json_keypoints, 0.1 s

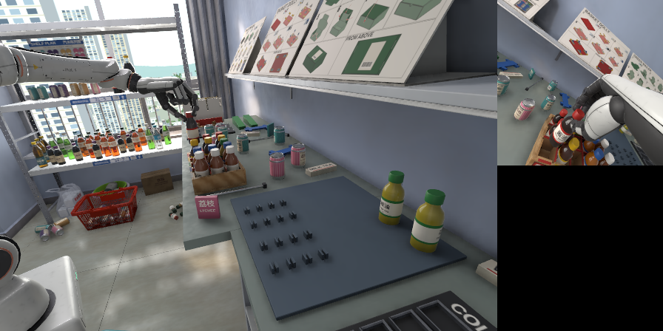R 681 204 1062, 41 -19 -89, 79 -41 45, 21, tips 22 44 176, 33 86 178, 9 86 178, -14 61 80, -31 59 72. Base. Camera 291 -667 1219, 55 74 -39, 78 -63 -8
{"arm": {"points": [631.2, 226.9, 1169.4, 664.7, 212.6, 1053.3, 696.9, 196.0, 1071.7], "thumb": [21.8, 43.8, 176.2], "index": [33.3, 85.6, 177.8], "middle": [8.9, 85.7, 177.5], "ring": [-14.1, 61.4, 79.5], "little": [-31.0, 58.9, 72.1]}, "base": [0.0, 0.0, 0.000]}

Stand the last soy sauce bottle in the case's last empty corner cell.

{"arm": {"points": [631.0, 227.3, 1140.3, 670.4, 210.0, 1027.6, 690.6, 199.5, 1039.1], "thumb": [23.5, 60.8, 171.1], "index": [31.8, 76.8, 175.1], "middle": [8.7, 79.5, 175.2], "ring": [-14.3, 61.8, 79.2], "little": [-30.3, 58.5, 72.6]}}
